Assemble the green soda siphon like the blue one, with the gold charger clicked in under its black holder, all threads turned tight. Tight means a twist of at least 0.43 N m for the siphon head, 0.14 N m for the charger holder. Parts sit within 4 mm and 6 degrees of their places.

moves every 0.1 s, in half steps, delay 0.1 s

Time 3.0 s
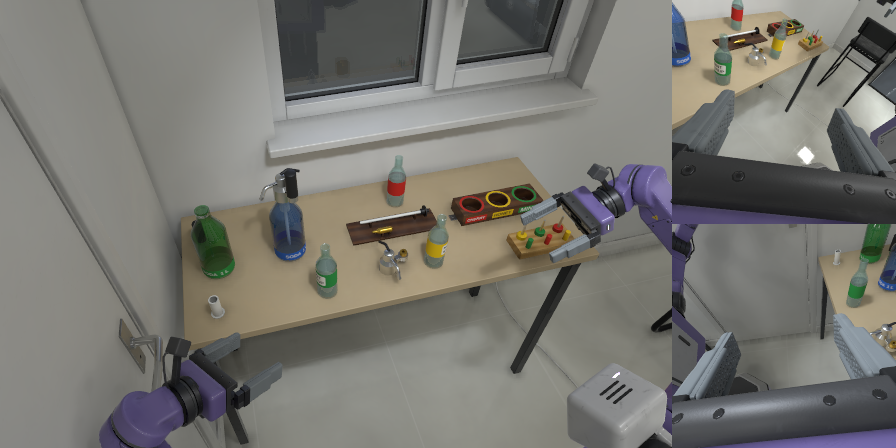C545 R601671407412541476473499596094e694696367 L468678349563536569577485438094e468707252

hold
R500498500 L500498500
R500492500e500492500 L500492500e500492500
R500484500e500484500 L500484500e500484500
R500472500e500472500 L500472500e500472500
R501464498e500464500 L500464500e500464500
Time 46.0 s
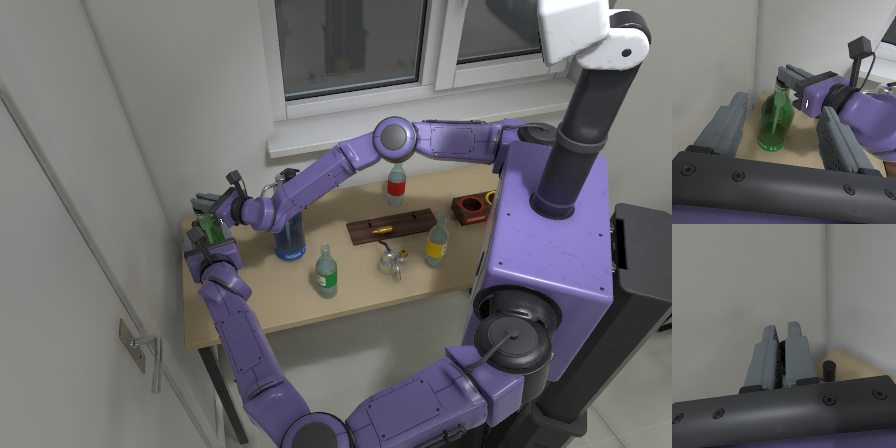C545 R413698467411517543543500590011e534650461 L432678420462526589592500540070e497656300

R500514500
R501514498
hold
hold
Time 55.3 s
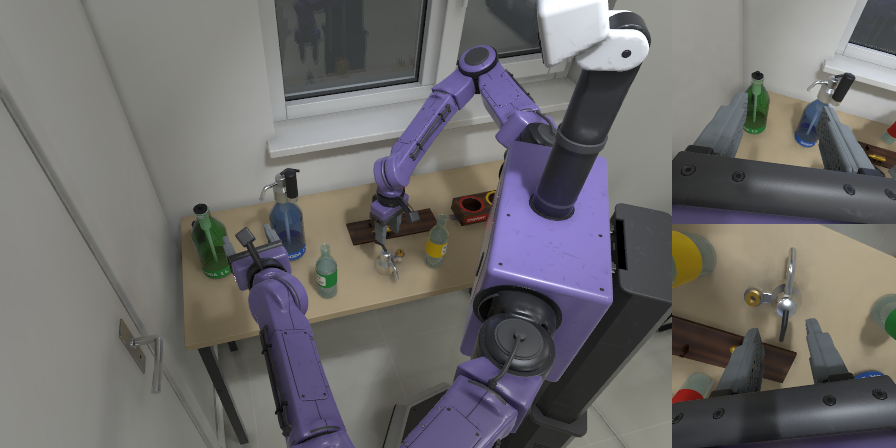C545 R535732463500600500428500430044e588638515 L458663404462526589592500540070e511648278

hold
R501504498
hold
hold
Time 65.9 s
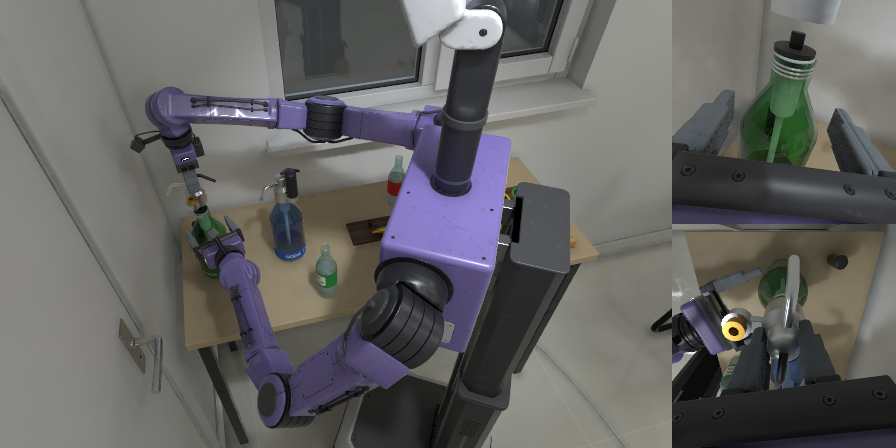C545 R414685466500600500458500591031e495646478 L415718465447514584585500553094e479702342

L477506536
L487502520
hold
hold
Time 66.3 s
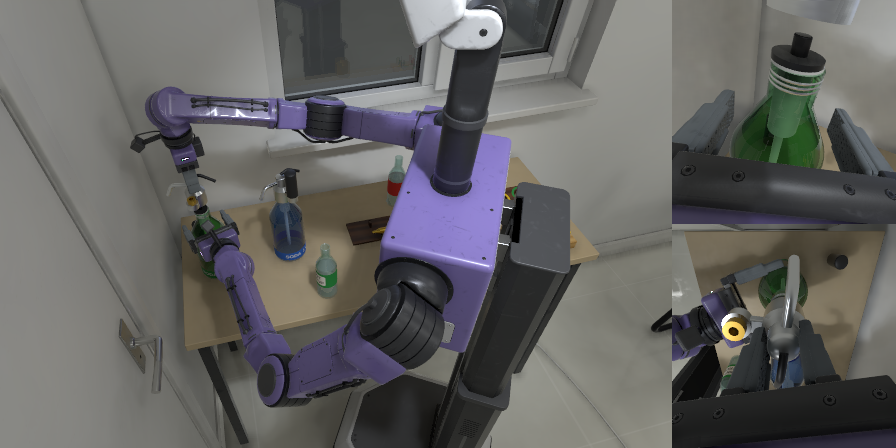C545 R414685466500600500458500591031e495646478 L412718469447514584585500553094e478701349

L500500500499500502460
L501500498499500502460
L501500498500500500460
hold
hold
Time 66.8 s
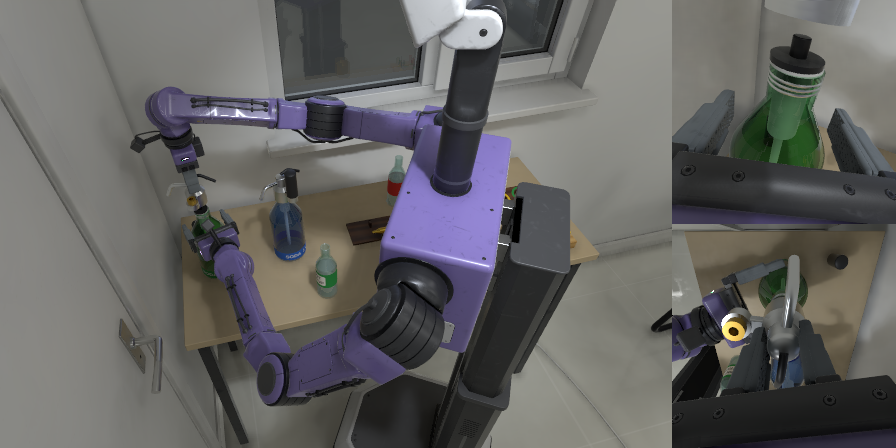C545 R414685466500600500458500591031e495646478 L412719469447514584585500553094e478701349

hold
L502500501500500500490
L502500501500500500490
L502500501500500500490
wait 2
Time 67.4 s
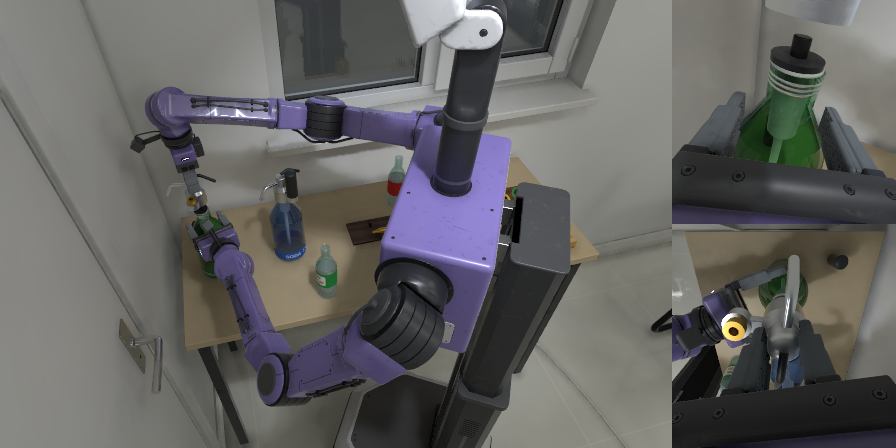C545 R414685466500600500458500591031e495646478 L412718469447514584585500553074e478701349

R500500500499500502500
R501504498
R501510498
R502512497
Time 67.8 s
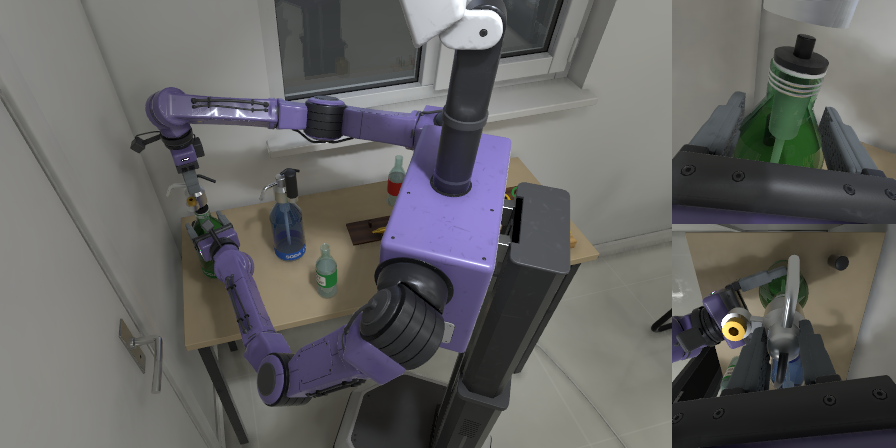C545 R414686466500600500458500591031e496646479 L412718469447514584585500553074e478701349

R503514500
R503514500
R502514501
R500514500
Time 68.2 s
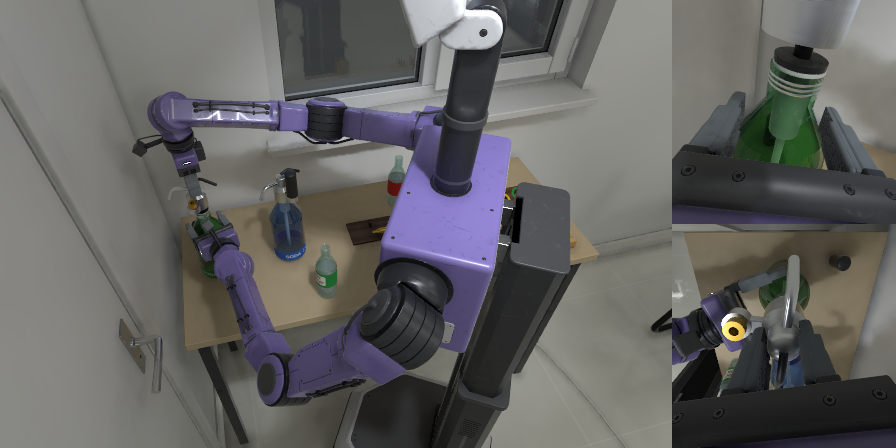C545 R414688466500600500459500591031e496648480 L412718469447514584585500553074e478701349

R500512500
R501512498
R503512500
R503512500
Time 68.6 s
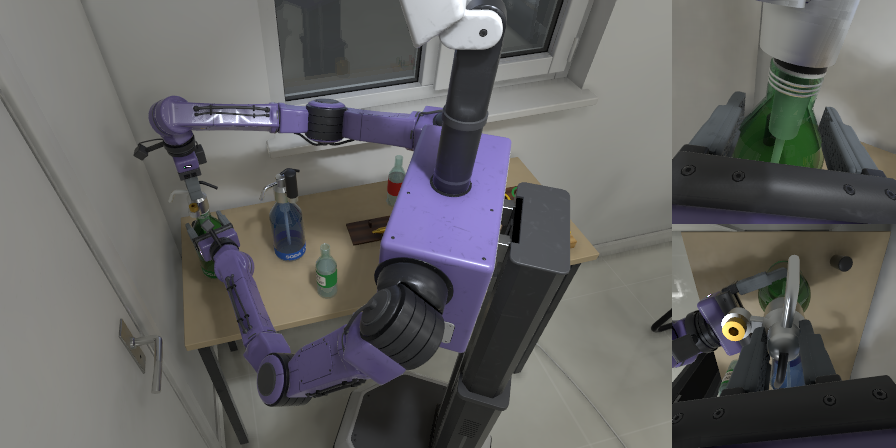C545 R414691465500600500459500591031e496649480 L412718469447514584585500553074e478701349

R503510502
R502498501
L500500500
hold
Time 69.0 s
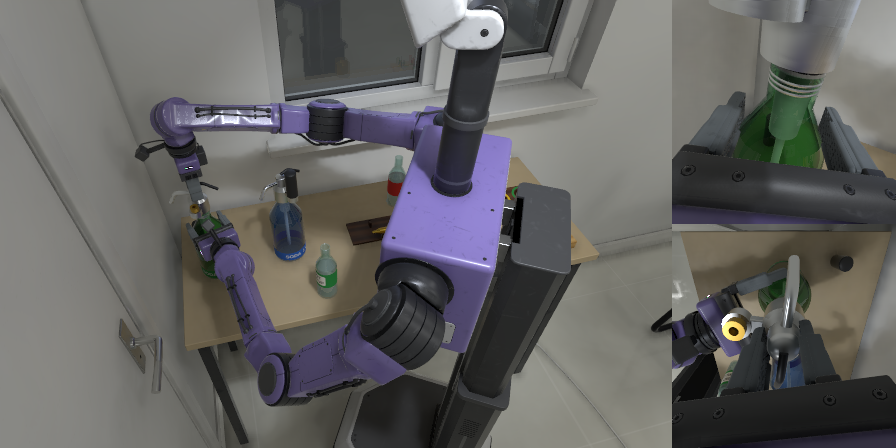C545 R414691465499600500458500591031e496649480 L412718469447514584585500553074e478701349

L500500500
hold
hold
R502488501
R502480501
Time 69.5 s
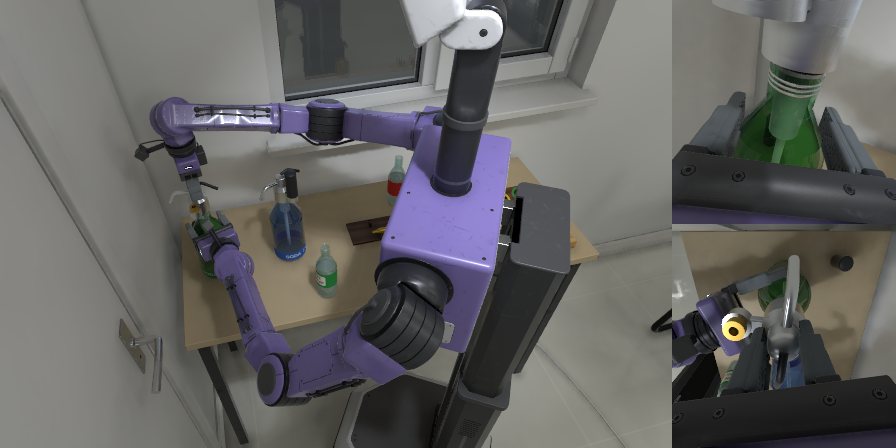C545 R414691466500600500458500591031e496649480 L412718469447514584585500553074e478701349

R502480501
R502486501
hold
hold
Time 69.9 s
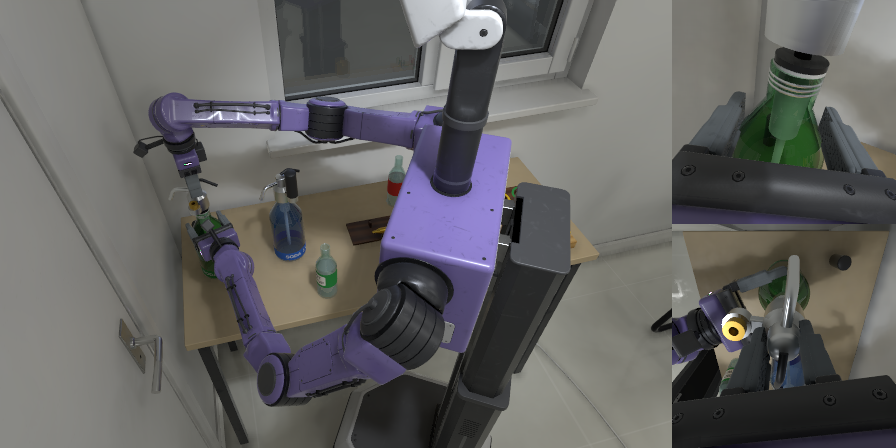C545 R414688466500600500458500591031e496648480 L412718469447514584585500553074e478701349

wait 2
R503504500
R503508500499498502500
R503512500
R502510501
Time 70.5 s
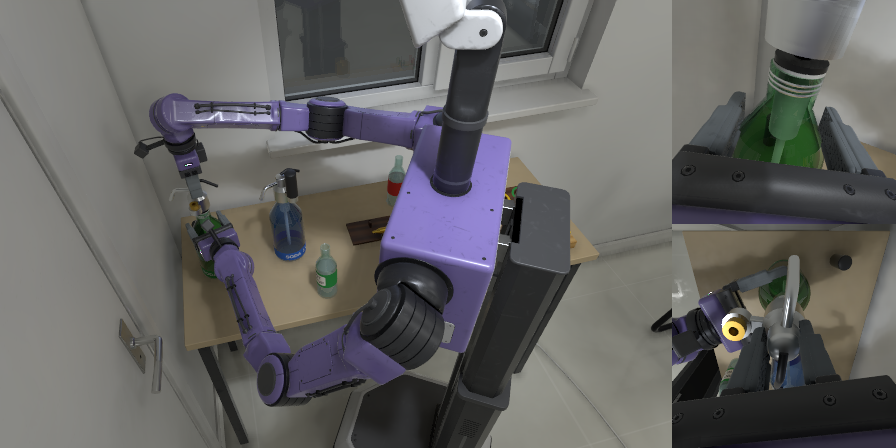C545 R415690466499600499458500591031e496649482 L412718469447514584585500553074e478701349

R502510501
R500510500
R501510498
R498508499
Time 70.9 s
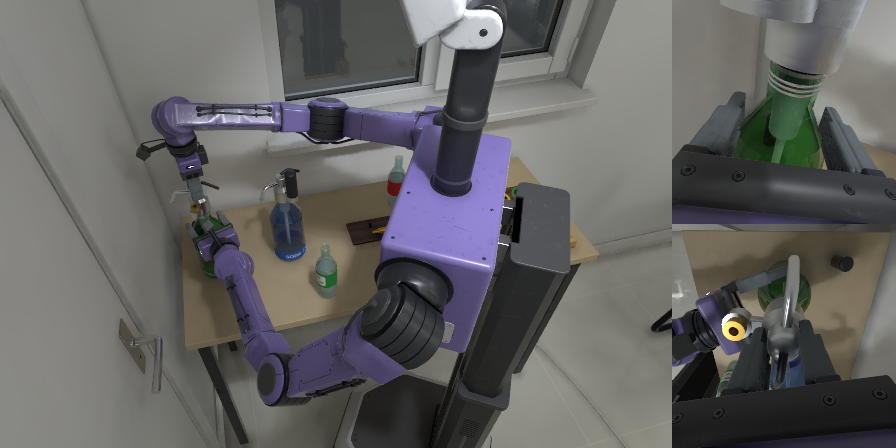C545 R415692466499600499458500591031e497650482 L412718469447514584585500553074e478701349

R500508500
R500510500
R500510500
R500510500
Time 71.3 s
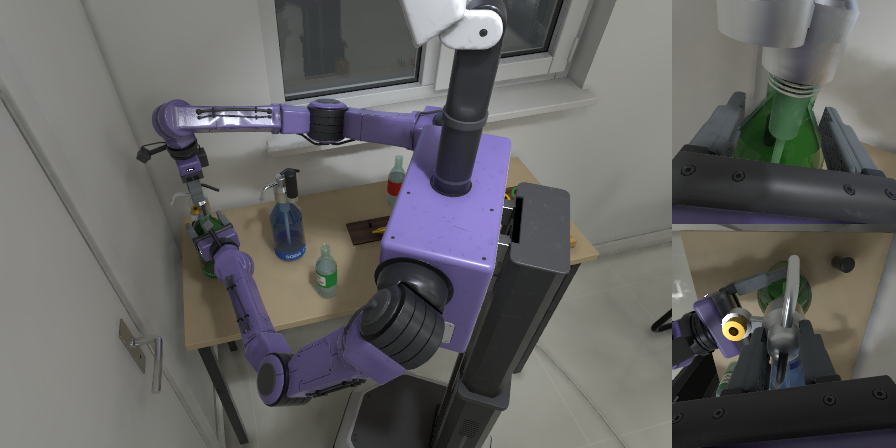C545 R414693466499600499458500591031e497650482 L412718469447514584585500553074e478701349

R500510500
R501510498
R501510498
R500510500
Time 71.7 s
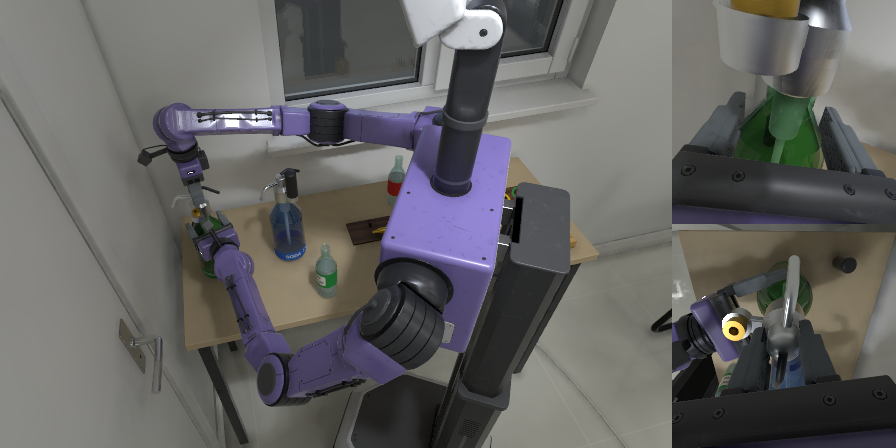C545 R415695466499600499458500591031e497651482 L412718469447514584585500553074e478701348

hold
R500498500 L500500500
hold
hold
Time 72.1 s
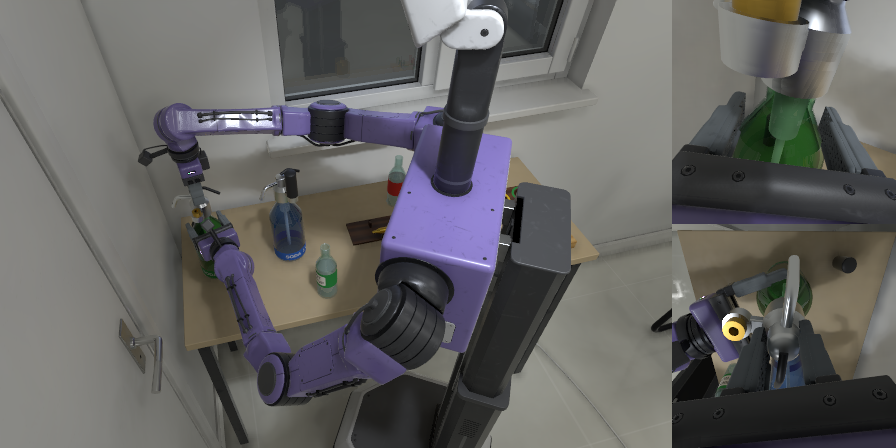C545 R415695466499600499458500591031e497651482 L412718469447514584585500553074e478701349

hold
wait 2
R501500498500546500500
R501502498500594500500
R501502498498632499500e499494502
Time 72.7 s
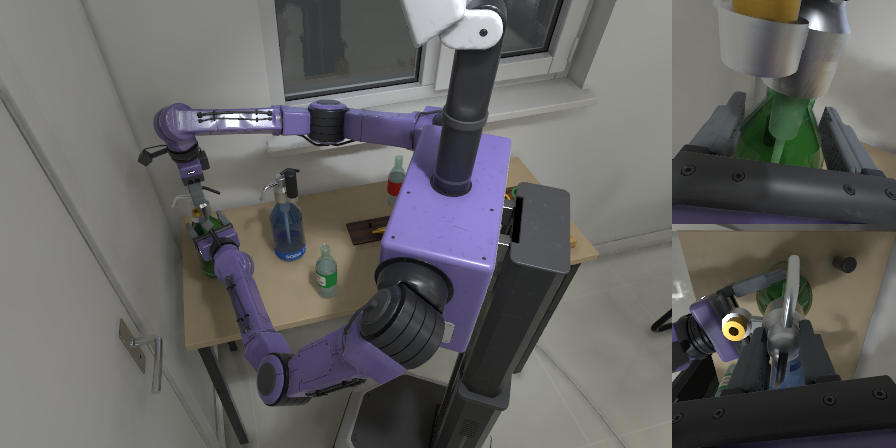C545 R415695466499600499468500595031e497650483 L412718469447514584585500553074e478701348

R501502498498644499500
R500502497498648499500
R500502497497648500500e499488504
R500502497497650500500
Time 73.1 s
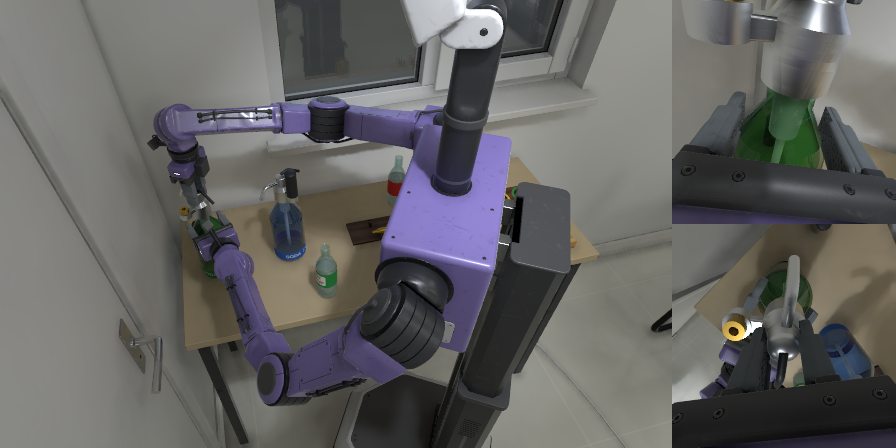C545 R415695466499600500545500589031e497648483 L412718469447514584585500553074e478701348

R500502497497650500500e503494502
R500502497496650499500
R500502497494648501500
R500502497496648502500e501490508
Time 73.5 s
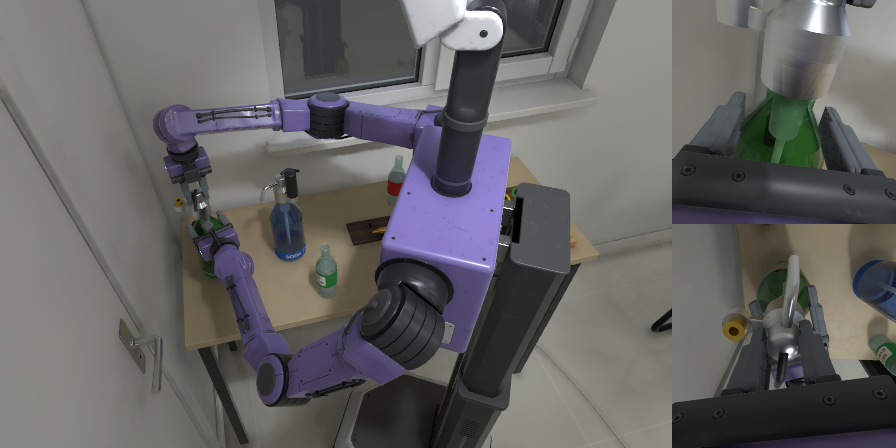C545 R415695466499600500597500526031e497646483 L412718469447514584585500553074e478701348

R500502497497648500500
R498502499497650500500
R498502499497650500500e500488503
R498502499497650500500
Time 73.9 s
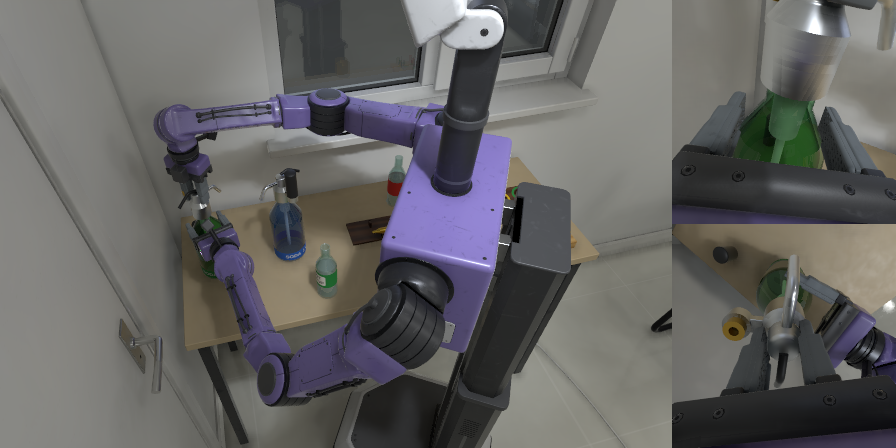C545 R415695466499600500584501446031e497644483 L412718469447514584585500553073e478701348

R500502497497650500500
R500502497497650500500e499488502
R500502497497648500500
R500502497496648499500
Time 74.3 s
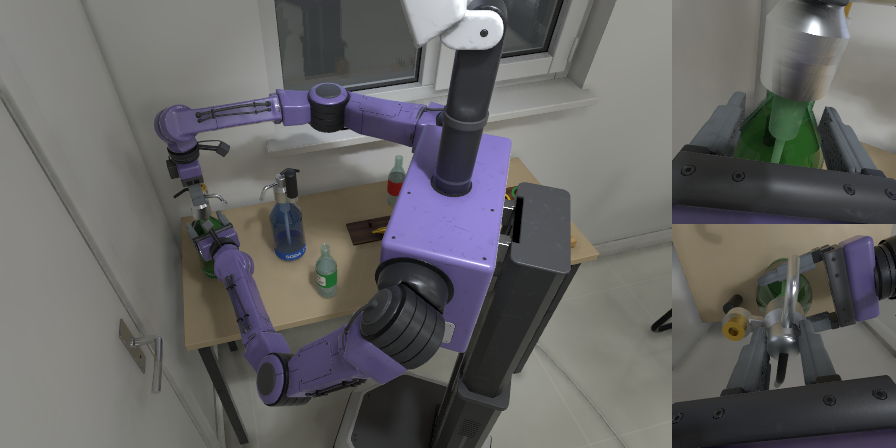C545 R415695466499600500516500401031e497642484 L412718469447514584585500553073e478701349

R500502497496648499500e500488497
R500502497496650499500
R500502497497650500500
R498502499496650502500e503486502
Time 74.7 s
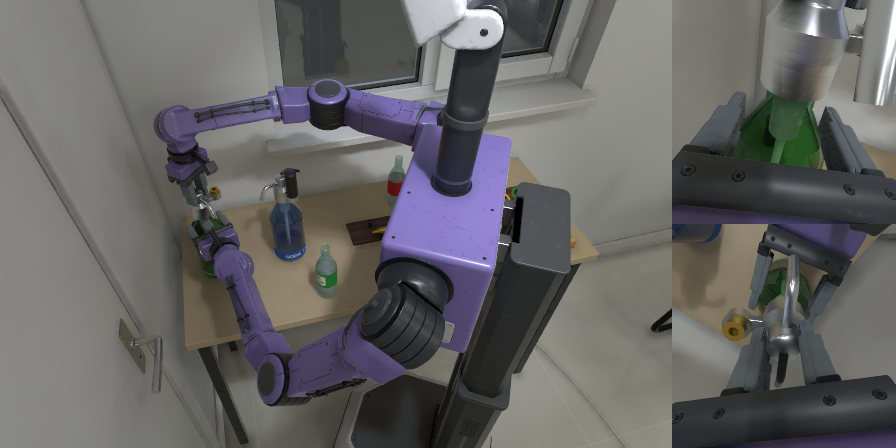C545 R415695466499600501437500422031e497639482 L412718469447514584585500553073e478701348

R498502499496648502500
R498502499496648502500
R498502499497640500500e503490500
R498502499499602502500
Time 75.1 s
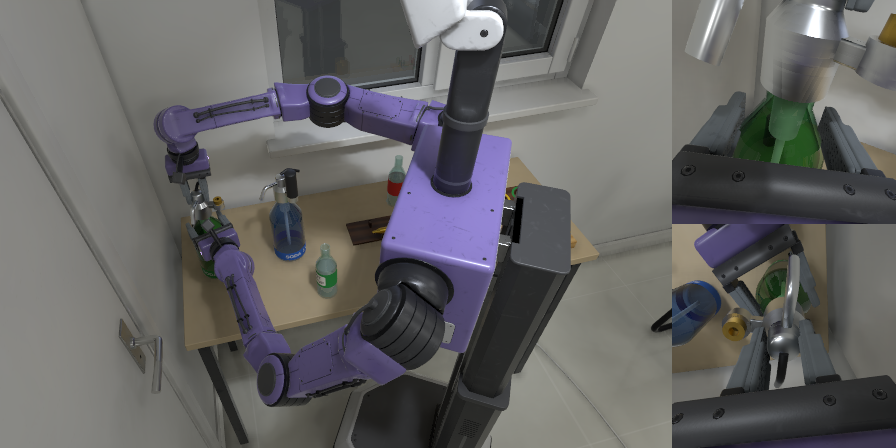C545 R415695466500600500400500494031e497637482 L412718469447514584585500553073e478701348

R498502499499558502500
hold
hold
hold
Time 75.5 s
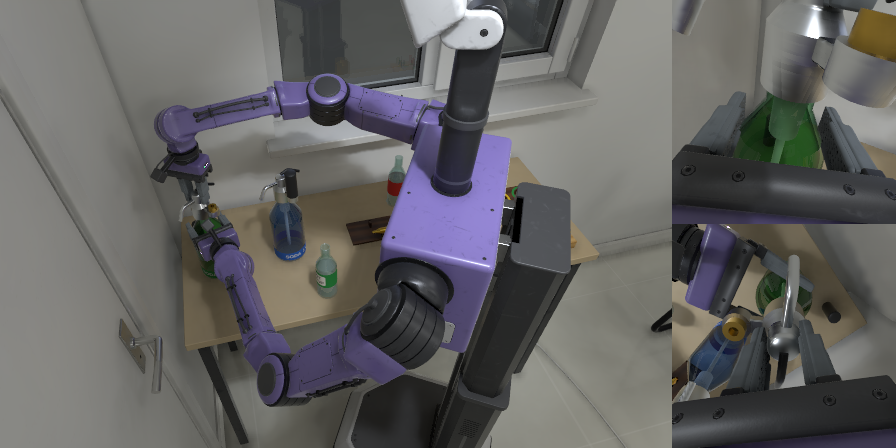C545 R415696466499600499404500529031e497637482 L412718469447514584585500553073e478701348

hold
R500500500500500500500
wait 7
R500500500500500500513
hold
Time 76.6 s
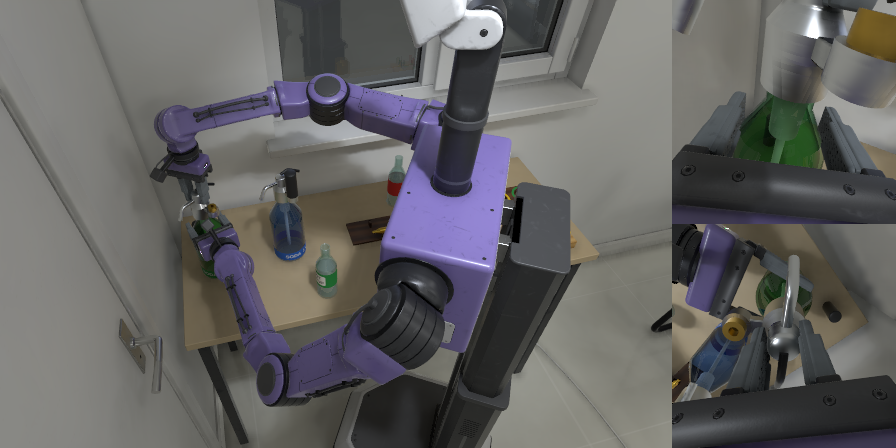C545 R415696466499600499404500529031e497637482 L412718469447514584585500553073e478701348

hold
hold
R500494500
R500472500
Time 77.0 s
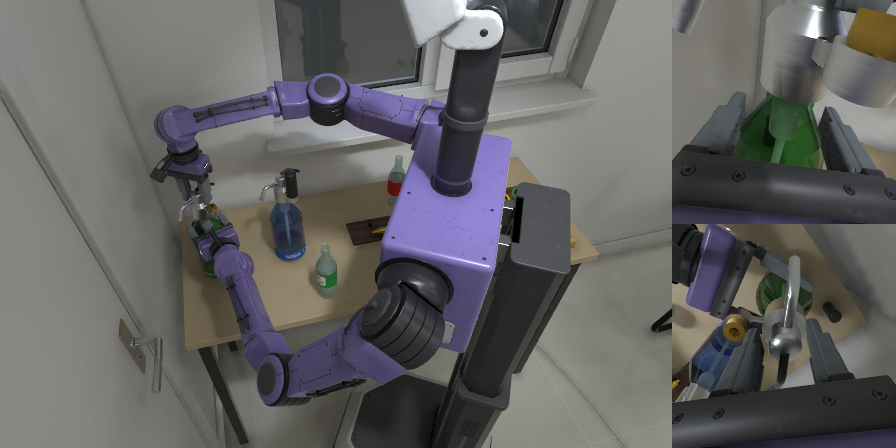C545 R415695466499600499404500529044e497636482 L412718469447514584585500553073e478701349

R500450500
R500438500
R500444500500488500500
R500462500502448501500
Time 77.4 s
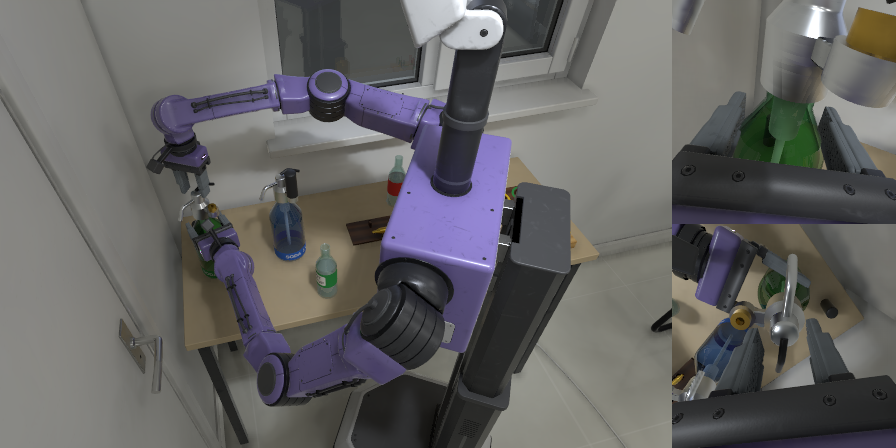C545 R415686466499600499404499526044e498633481 L412718469447514584585500553073e478701349

R500480500502402501500e499508504
R500494500502368501500
R500500500500354500500
R500500500502350501500
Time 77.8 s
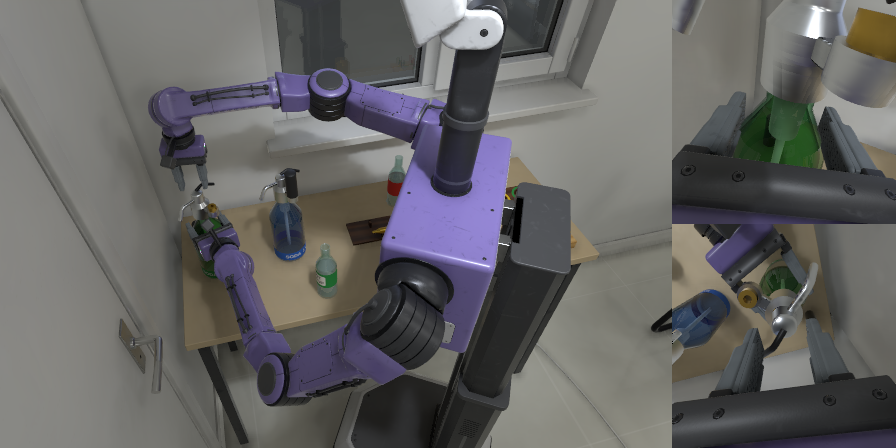C545 R415685466499600499405499468044e498634482 L412718469447514584585500553073e478701349

R500500500502348501500e498516503
R500500500502348501500
R500500500503348500500
R500502500503348500500e500520500
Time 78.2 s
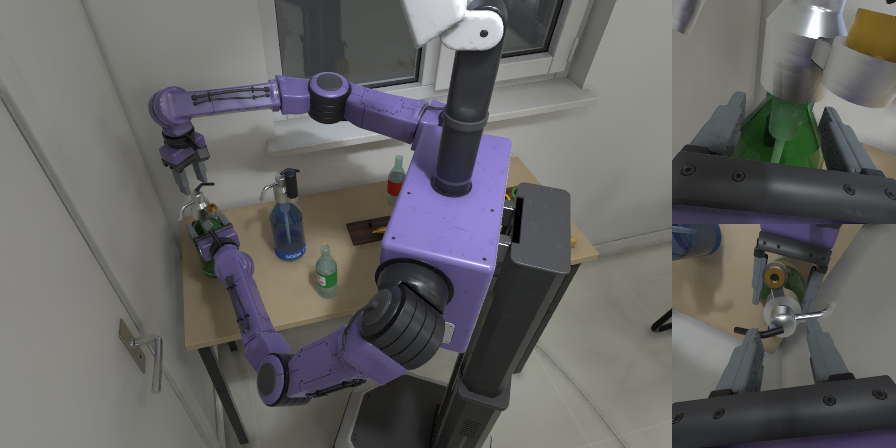C545 R415685466499600499472499404044e497636482 L412718469447514584585500553073e478701348

R500500500502348501500
R500500500502348501500
R499500502502348501500e496518499
R500500500502348501500
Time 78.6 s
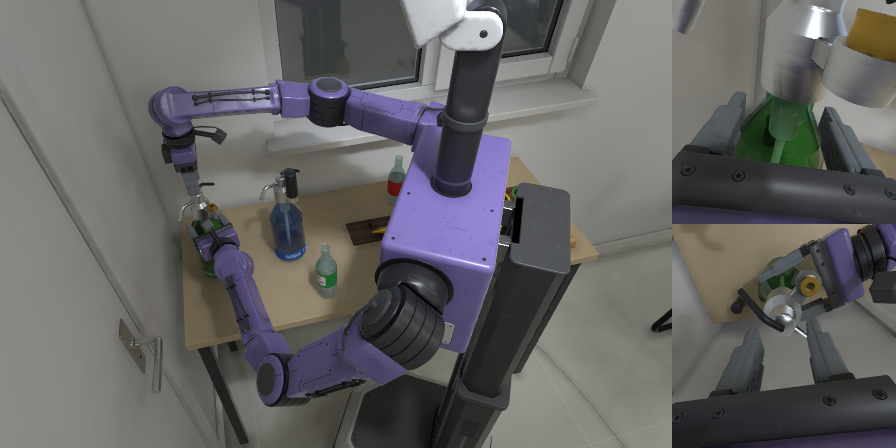C545 R415685466499600499545500411044e497639483 L412718469447514584585500553073e478701348

R498502499503348500500
R500500500502348501500e497518498
R500500500502348501500
R500500500502348501500
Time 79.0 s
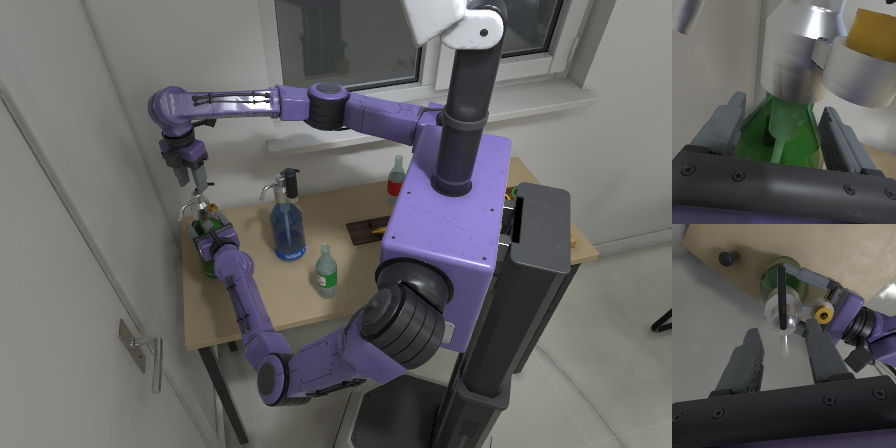C545 R415685466499600499599501486044e497642482 L412718469447514584585500553073e478701349

R500500500502348501500e500518497
R500500500503348502500
R498502499502348501500
R498500499502348501500
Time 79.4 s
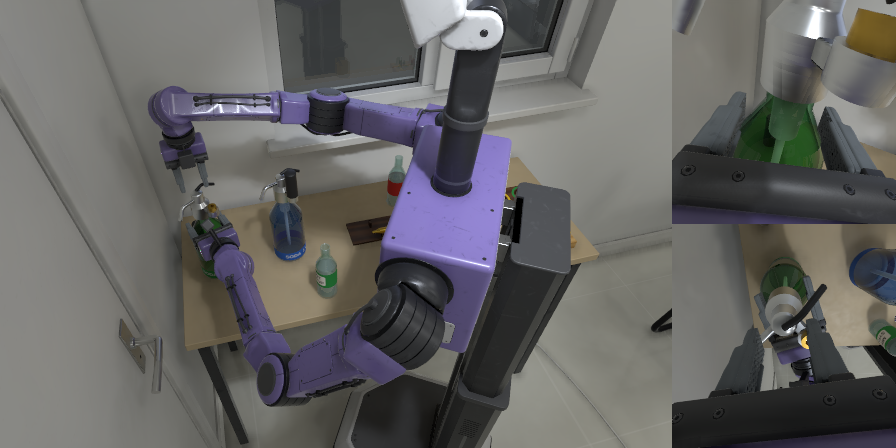C545 R415685466499600499582501557044e496644482 L412718469447514584585500553073e478701348

R500500500502348501500e498514493 Le501500498
R500500500502348501500
R500500500502348501500
R500500500502348501500e498514496 Le501500498
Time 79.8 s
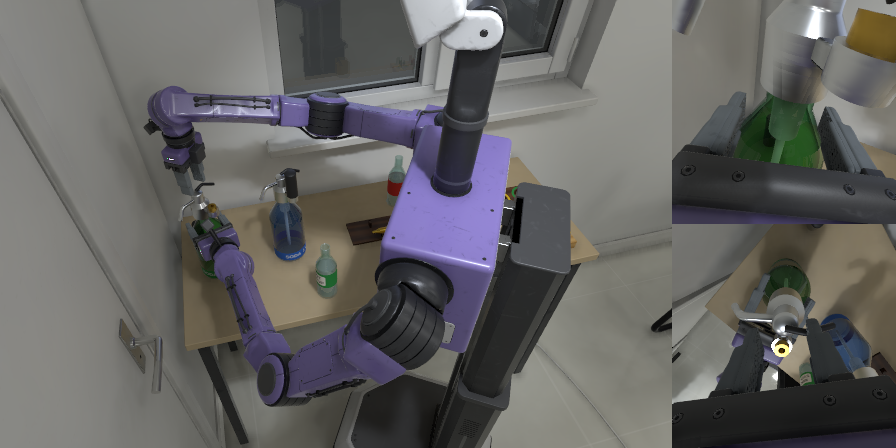C545 R415685465499600499511501599044e496646481 L412718469447514584585500553073e478701349

R500500500502360501500
R500500500502400501500
R499506502
R500526500
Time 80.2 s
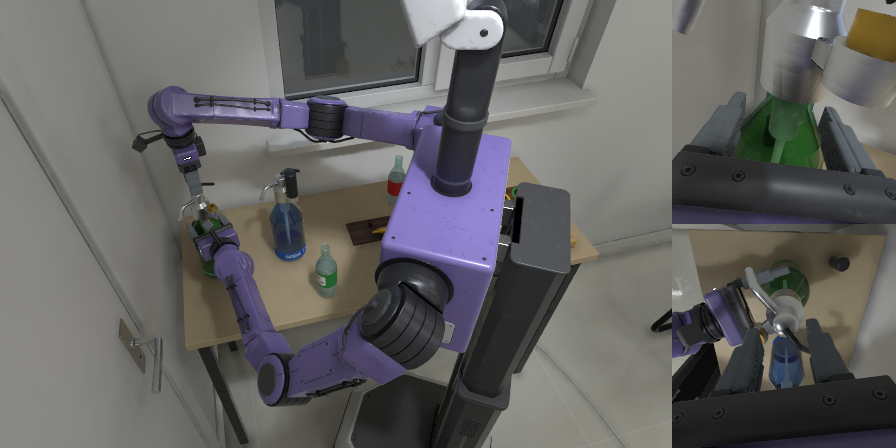C545 R415685466499600499450500587044e496647480 L412718469447514584585500553073e478701349

R500548500
R500562500
R500558500e500534503
R500542500500500500500
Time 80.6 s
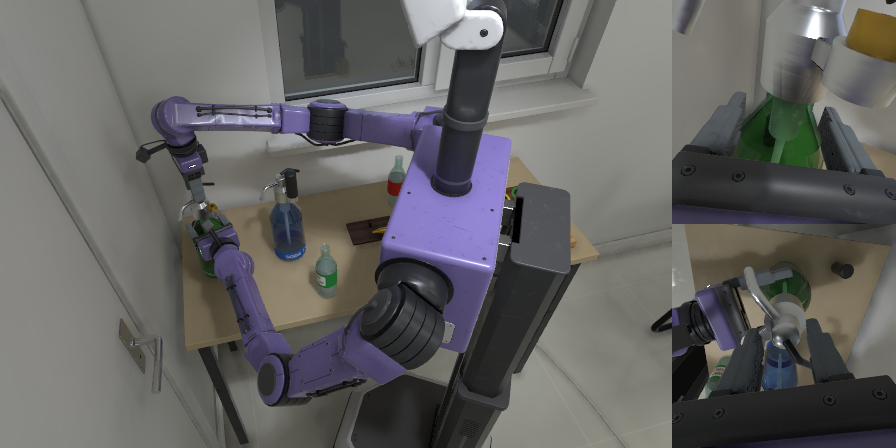C545 R415693466499600500449500586044e497651481 L412718469447514584585500553073e478701349

R500520500500500500460
R500506500500500500460
R500500500500500500460
R498500499500500500490
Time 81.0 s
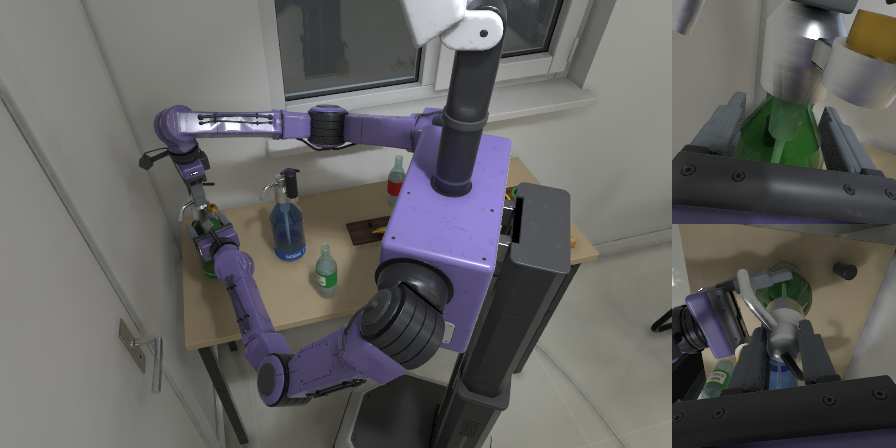C545 R415696466499600500449500586031e497653481 L412718469447514584585500553073e478701348

R498500499500510500490
R498500499500552500490
R498500499497598500500
R500500500497632500500e498494506
R500500500497646500500
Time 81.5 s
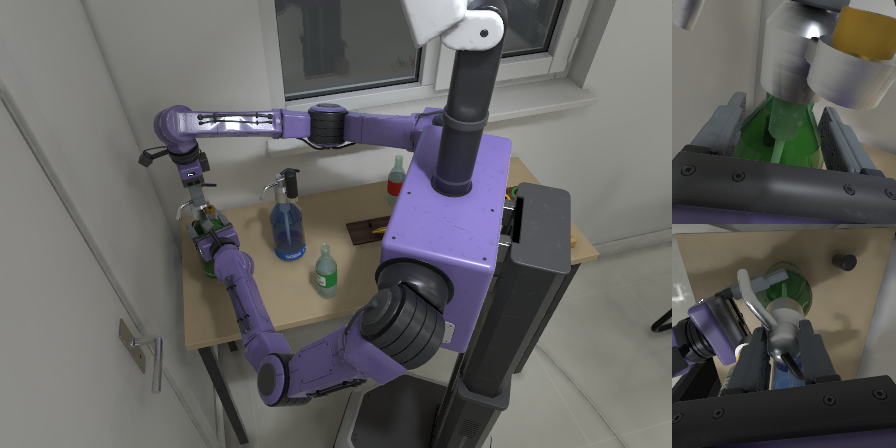C545 R415696466499600500488500599031e497652482 L412718469447514584585500553073e478701348

R500500497497650500500
R500500497496652499500e502490504
R500500497496652499500
R500500497496652499500e503494502
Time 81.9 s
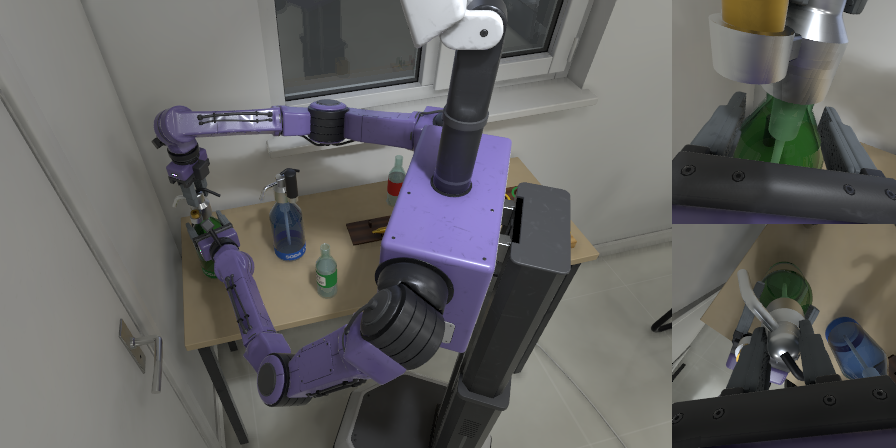C545 R415696466499600501558500582031e497650482 L412718469447514584585500553073e478701348

R500500497497652500500
R500500497497652500500
R500500497496652502500e501494508
R498500499496652502500
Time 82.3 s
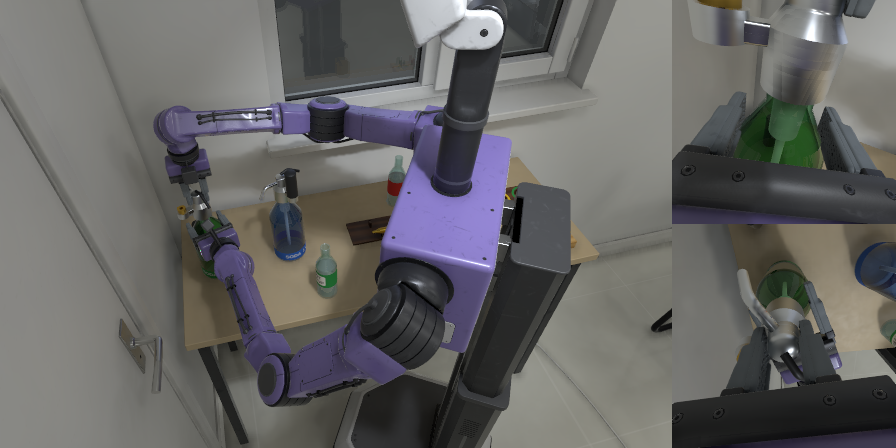C545 R415696466500600500599500510031e497648482 L412718469447513584585500553073e478701349

R498500499497652500500
R498500499497652500500e499488504
R498500499497652500500
R498500499497652500500e502490507
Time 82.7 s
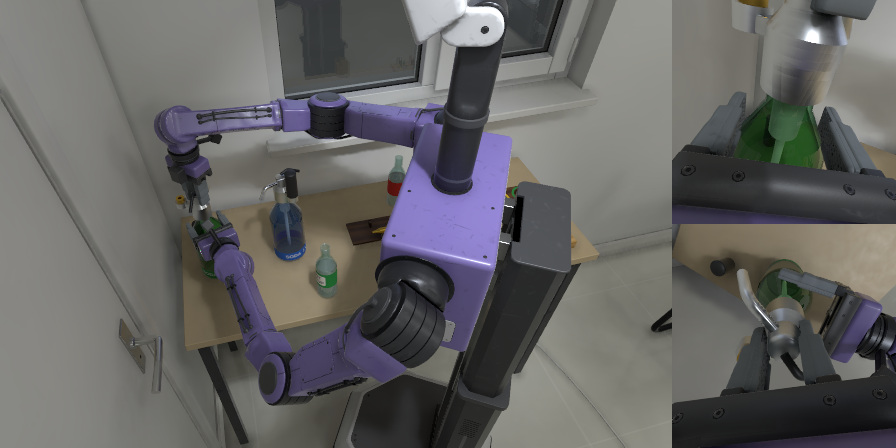C545 R415696466499600500573500432031e497647483 L412718469447514584585500553073e478701349

R498500499497652500500
R498500499497652500500e500486503
R498500499497652500500
R498500499497652500500e502486501
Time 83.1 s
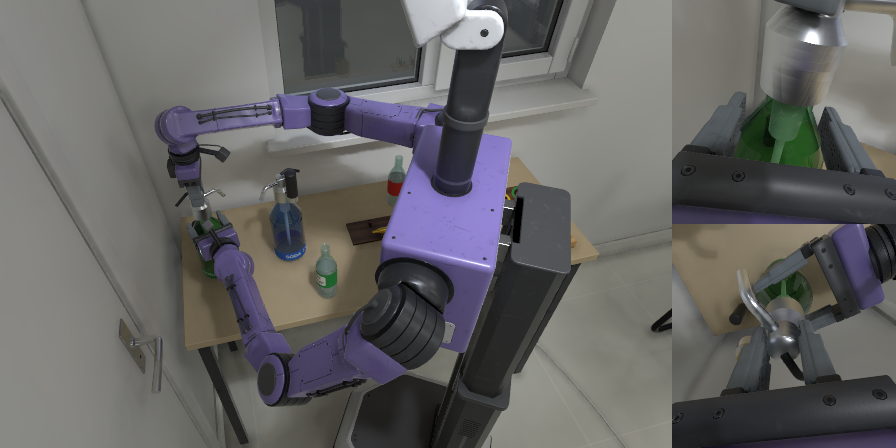C545 R415696466499600500497500400031e497644484 L412718469447514584585500553073e478701349

R498500499497652500500
R498500499497652500500e498492499
R498500499497652500500
R498500499496652502500
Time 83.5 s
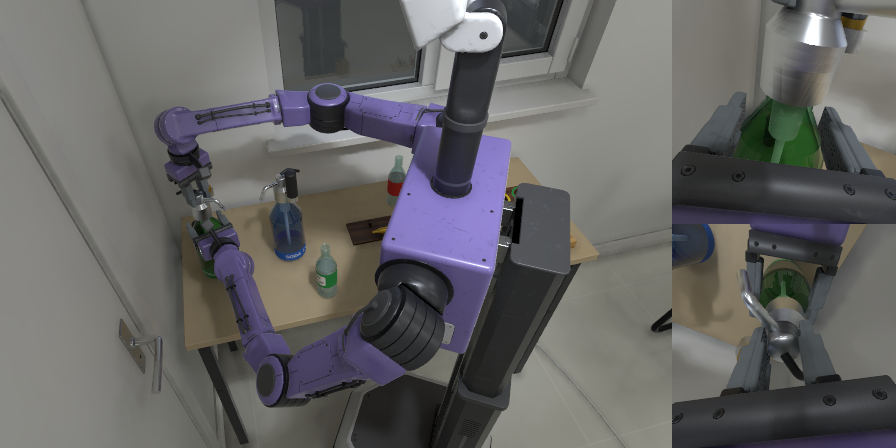C545 R415696466499600501423500437031e497642483 L412718469447514584585500553073e478701348

R498500499496652502500e502486504
R498500499496642502500
R498500499499600502500
R498500499499554502500
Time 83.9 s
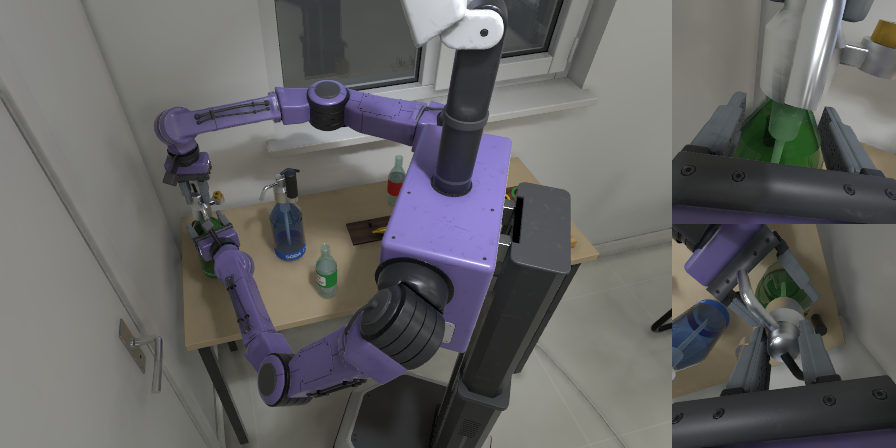C545 R415696466500600500401500514031e497640483 L412718469447513584585500553073e478701348

hold
hold
hold
R500500500499500502513
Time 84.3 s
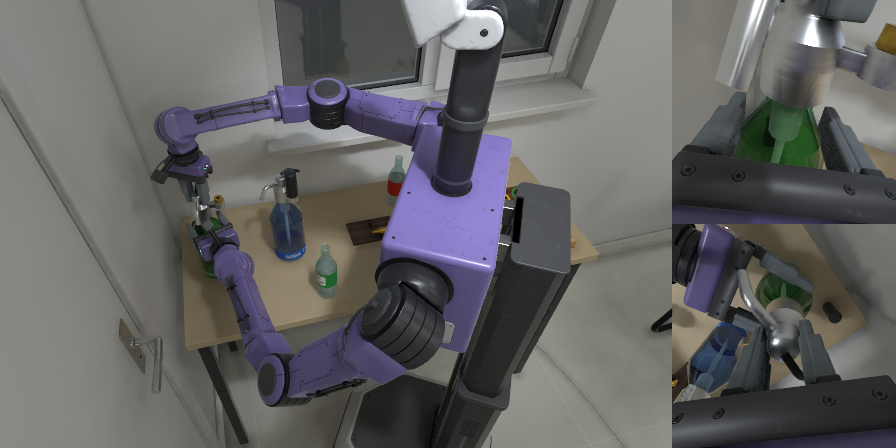C545 R415696466499600500404500529031e497640483 L412718469447513584585500553073e478701348

hold
R499500502
hold
hold
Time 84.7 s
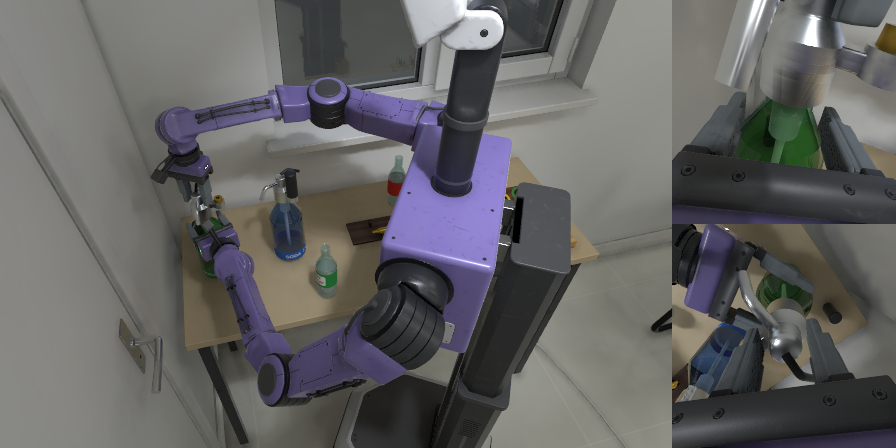C545 R415696466499600499404499529044e497639483 L412718469447513584585500553073e478701349

R500484500
R500460500
R500440500500474500500
R500438500503432500500e499484492
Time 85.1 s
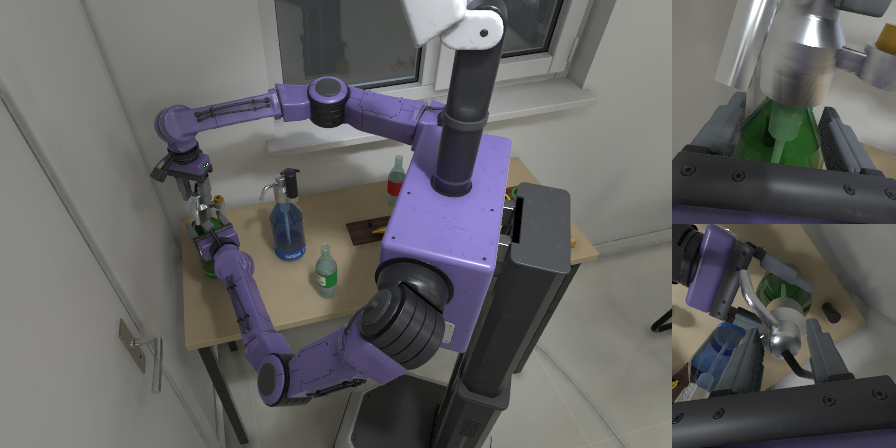C545 R415693466499600499404499529044e498637483 L412718469447514584585500553073e478701349

R500452500503394500500e498496493
R499472502502372501500e498506499
R499490502502364501500e497512500
R499498502502360501500e499514502
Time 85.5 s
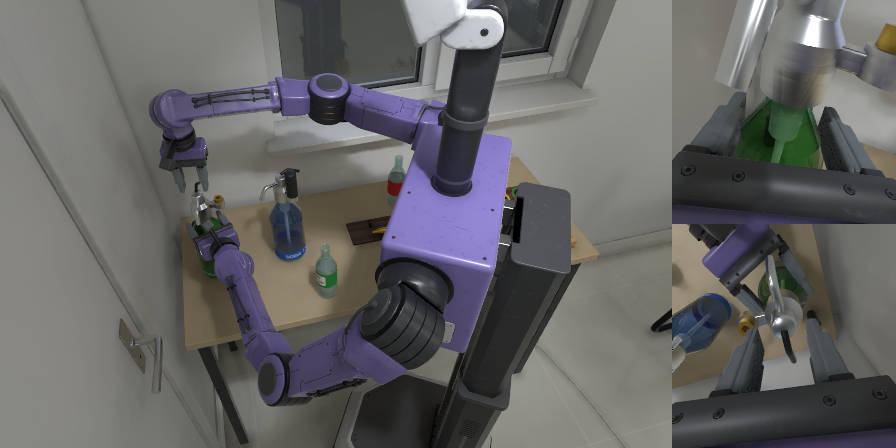C545 R415685466499600499404499473044e497637483 L412718469447513584585500553073e478701349

R500502500503360500500
R500500500503360500500
R500500500503360500500e495516496
R500500500502360501500
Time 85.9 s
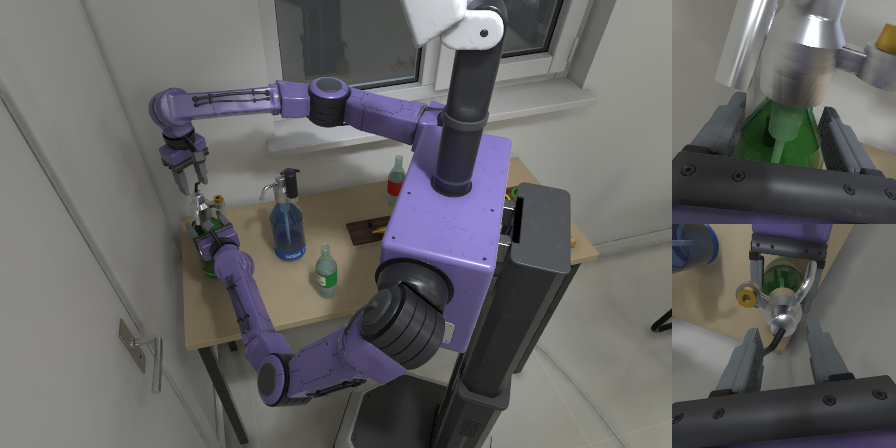C545 R415685466499600500451499413044e497639482 L412718469447513584585500553072e478701349

R500502500500360500500
R499500502502360501500e498516499
R500500500503360500500
R498500499502360501500
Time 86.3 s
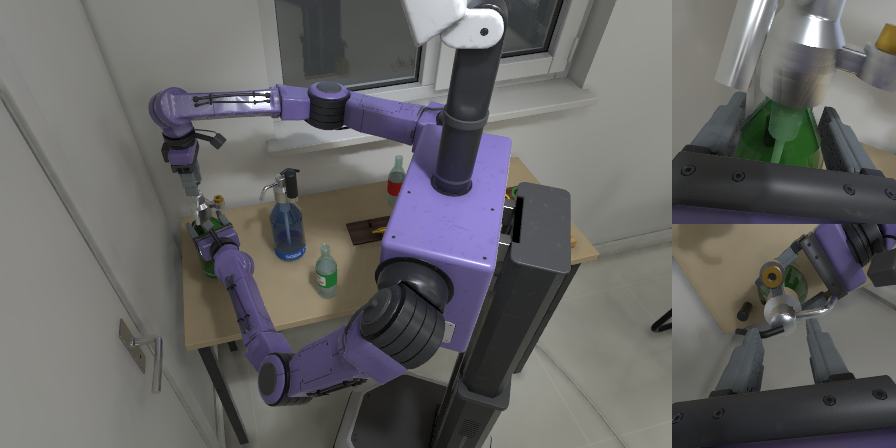C545 R415685466499600499527499404044e497642482 L412718469447513584585500553072e478701348

R500500500503360500500e497512495
R500500500502360501500
R500502500502386501500
R499502502502430501500
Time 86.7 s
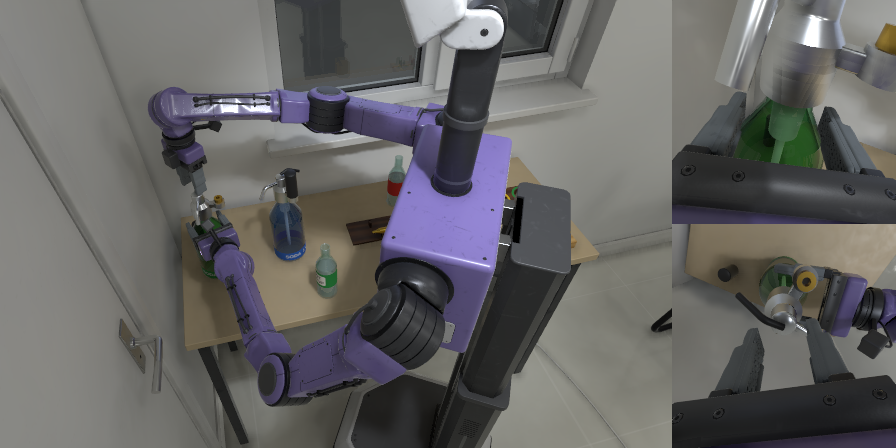C545 R415685465499600499587501451044e497643482 L412718469447513584585500553072e479700349

R499516502500468500500
R500538500e502522504
R500556500500498500500e501532506
R500564500e501538506
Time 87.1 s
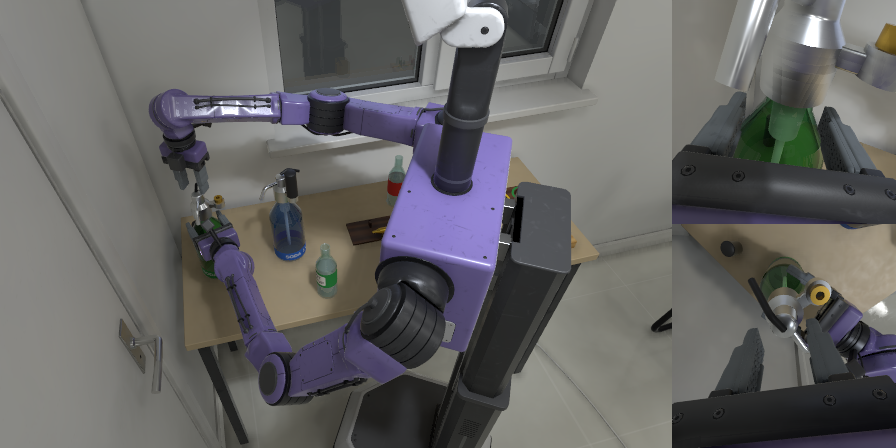C545 R415689466499600499596501471044e497646482 L412718469447513584585500553072e478701349

R499550502
R500530500500500500460
R500512500500500500460
R500504500500500500460
